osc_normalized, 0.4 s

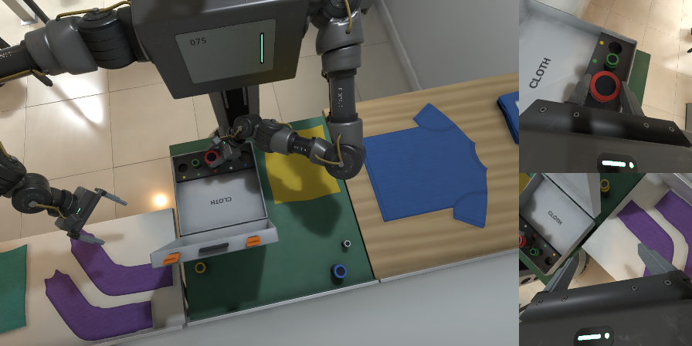R 415 -423 203, 29 41 -86, 82 -57 0, 110. L 221 -126 62, 10 -70 -70, -99 -14 0, 51. Base. Camera 601 -17 1008, -29 5 -96, 20 98 -1

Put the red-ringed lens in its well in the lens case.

[0.000, 0.000, 0.000, 0.000, 0.000, 0.000, -1.00, -0.007, 0.020, -0.012, 0.000, 0.000, 0.000, 0.22, 0.000, 0.000, 0.000]
